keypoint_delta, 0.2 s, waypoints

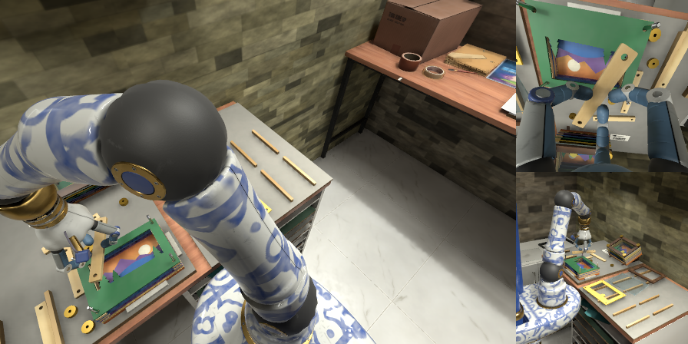R -356 532 226, 2 100 1, -96 2 -28, 23, tips 0 -23 133, 15 10 132, -14 10 132. Base. Camera 662, 0 77 64, 100 0 0

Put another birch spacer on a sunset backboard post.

R545500517489500502520501502t500504498i500498499m500497499 B500500500
